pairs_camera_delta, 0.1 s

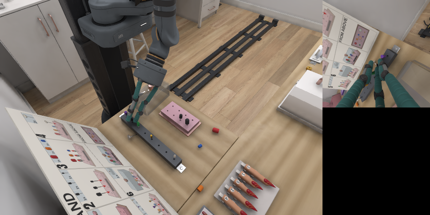R -104 34 649, -40 90 19, -52 -39 76, 18. Base. Camera 577, -4 -63 -78

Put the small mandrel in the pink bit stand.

position x=+0 y=+0 z=+0 grip=-18
